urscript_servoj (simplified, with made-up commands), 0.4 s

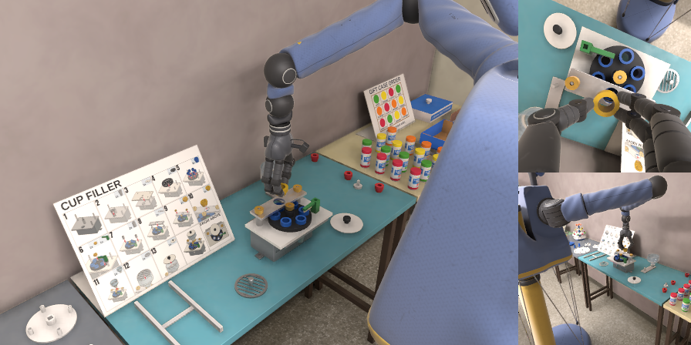R joints 104 35 -115 113 -71 5 58, 690 -163 200, -2 -1 -100, -31 95 0, 33, tips 0 -28 176, 15 29 178, -15 26 178. Torso joints 793. Base. Camera -128 696 961, 62 -59 -52, -69 -72 -1
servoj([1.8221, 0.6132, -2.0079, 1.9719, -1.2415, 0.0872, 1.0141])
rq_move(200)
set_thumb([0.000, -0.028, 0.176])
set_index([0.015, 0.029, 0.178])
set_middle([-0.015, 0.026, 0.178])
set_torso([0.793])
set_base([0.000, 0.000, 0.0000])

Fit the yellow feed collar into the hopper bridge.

servoj([1.8069, 0.5992, -2.0125, 1.9684, -1.2249, 0.0807, 1.0335])
rq_move(225)
set_thumb([0.000, -0.011, 0.170])
set_index([0.015, 0.015, 0.174])
set_middle([-0.015, 0.014, 0.174])
set_base([0.000, 0.000, 0.0004])
